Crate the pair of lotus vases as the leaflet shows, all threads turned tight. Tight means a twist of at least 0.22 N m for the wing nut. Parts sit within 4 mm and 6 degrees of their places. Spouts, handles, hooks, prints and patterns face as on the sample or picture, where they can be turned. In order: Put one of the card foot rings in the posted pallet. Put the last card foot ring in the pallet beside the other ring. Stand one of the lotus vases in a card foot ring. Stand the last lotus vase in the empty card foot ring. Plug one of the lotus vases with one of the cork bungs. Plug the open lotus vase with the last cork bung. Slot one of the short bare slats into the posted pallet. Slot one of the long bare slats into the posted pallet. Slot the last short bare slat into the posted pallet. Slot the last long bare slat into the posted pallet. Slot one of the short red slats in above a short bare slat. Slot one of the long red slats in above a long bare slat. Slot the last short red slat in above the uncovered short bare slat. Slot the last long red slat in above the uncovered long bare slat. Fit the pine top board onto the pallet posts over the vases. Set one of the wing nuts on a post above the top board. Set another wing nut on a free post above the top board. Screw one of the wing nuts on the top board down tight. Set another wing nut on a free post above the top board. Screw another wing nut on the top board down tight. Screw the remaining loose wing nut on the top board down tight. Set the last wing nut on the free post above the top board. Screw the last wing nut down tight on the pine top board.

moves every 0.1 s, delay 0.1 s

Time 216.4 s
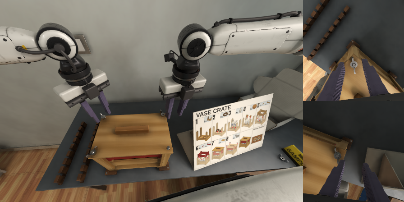C546 R517584310500600501596499529040e590510302 L447583310500600500562500579040e386511266 E488546

R474500518499495500500
R482500530500495500500e482500508
R496501534500495501500
R510501528500496501500
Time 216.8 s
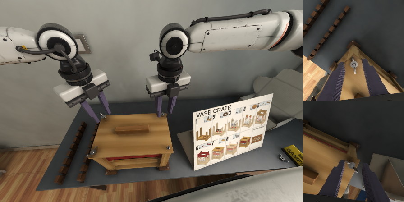C546 R508584318501600500593499536040e582511306 L447583310500600500562500579040e387511266 E488546

R522500513501496501500
R528500497501495500500
R524500480500495500500
R513500469500495500500
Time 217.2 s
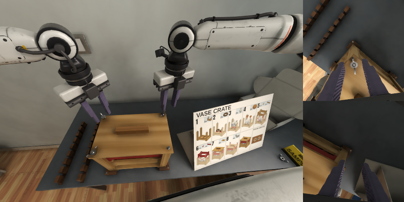C546 R517584321499600500591500542041e592513302 L447583310500600500562500579040e386511266 E488546

R499500470500495499500e501493497
R484500478500495499500
R474501494499495499500
R471501510499495500500
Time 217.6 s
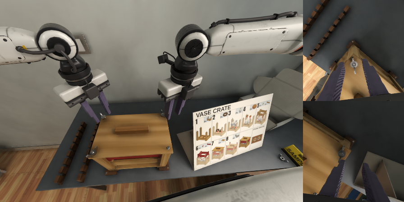C546 R515584311500600501587499549040e587511304 L447583310500600500562500579040e386511266 E488546

R479500524499495501500
R489500530500496501500
R497501520
R500500508
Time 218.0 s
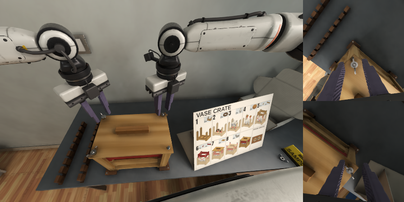C546 R508585320500600499584500555040e581512307 L447583310500600500562500579040e387511266 E488546

hold
hold
R502502488500498500500
R503504477500496500500
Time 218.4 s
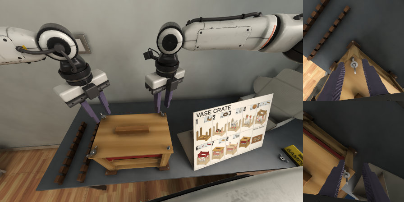C546 R508585321500600500584500555040e582513307 L447583310500600500562500579040e387511266 E488546

R501505481500496500500
R500505492500496500500
R500504498
hold
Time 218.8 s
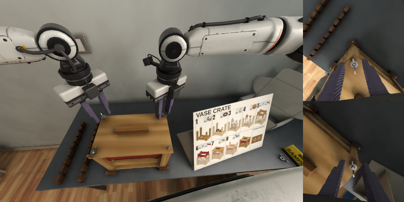C546 R508587314500600500580500560040e583513307 L447583310500600500562500579040e386511266 E488546

hold
R500500500500500500460
hold
hold
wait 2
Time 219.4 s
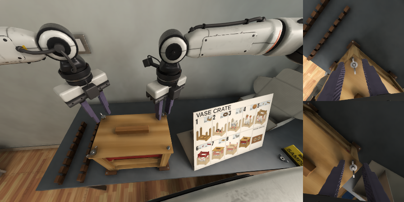C546 R508587314500600500580500560026e583513307 L447583310500600500562500579040e386511266 E488546

hold
hold
hold
R500500500500511500500e499496499
R500500500500531500500
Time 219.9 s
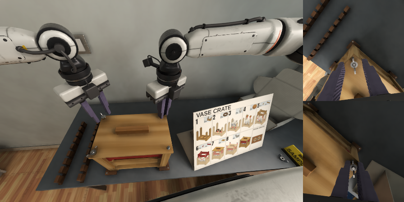C546 R508587314500600500584500555016e583513306 L447583310500600500562500579040e386511266 E488546

R500501500500544500500e499493498
R500501500500548500500
R500501500500548500500e498491497
R500500500500548500500
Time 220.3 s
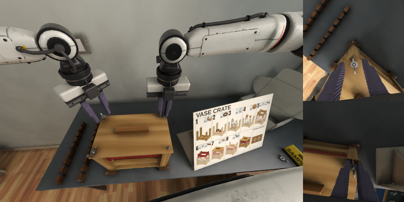C546 R508587314500600500599500488016e582509305 L447583310500600500562500579040e386511266 E488546

R500500500500549500500
R500500500500549500500
R499500500500544500500e497492498
R499500500500537500500
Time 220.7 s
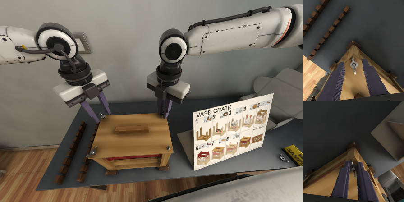C546 R508587314500600500568500427015e581506304 L447583310500600500562500579040e386511266 E488546

R499500500500526500500
hold
hold
hold
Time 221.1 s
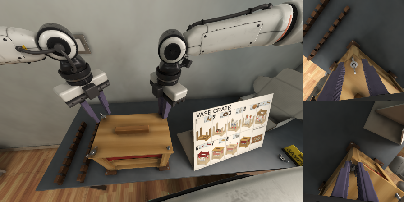C546 R508587314501600500551500414015e581505304 L447583310500600500562500579040e386511266 E488546

R499500500500502501519 L507500486500497500500
L511500473500494500500
L502500472500494500500
L487500479500494500500
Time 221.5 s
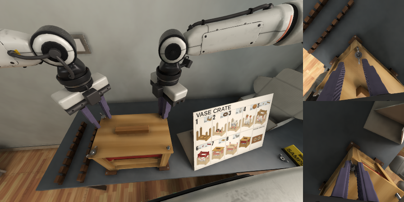C546 R508587314500600500550500414015e581505304 L449583302500600501556499583041e384510264 E488546

L474500491499493500500
R500498500 L469500504499493500500e485503483
R500487500500500500500 L474501518499494500500e494502493
R500472501500498500500 L485501527500494501500
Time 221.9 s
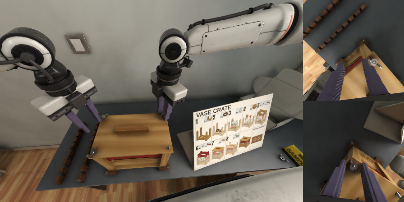C546 R508584314500600500549500413034e582504304 L438583303501600500548500588040e379511257 E488546

R501460501500492500500e502483491 L504500525500493501500
R501454500500486500500 L520500519500493500500
R502454499500482500500 L530500506501494500500
R505459499500481499519 L534500491501494500500
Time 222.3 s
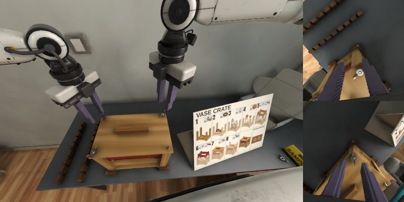C546 R509566314499600500565500424034e583498300 L445584310500600499539501592040e386511265 E488546

R513469498500481499500 L527500479501494500500
R521481496500481500500 L513500473500494500500
R529496494500481500500 L494500475500493499500
R536508493500481500500 L479500482499493499500e480500479
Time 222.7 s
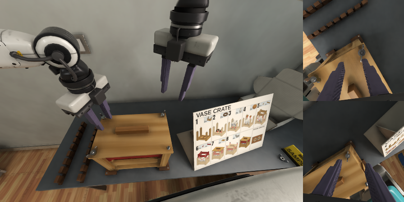C546 R517557312500600500584501446053e590499296 L450584301500600501530499596040e385509263 E488546

R542516492500480499500 L470500496499494500500e481501479
R544519492500480499500 L469500510500494500500
R545521492499481499500e539524478 L479501521499493500500
R545521493499481499500e538524474 L495501526499494500500
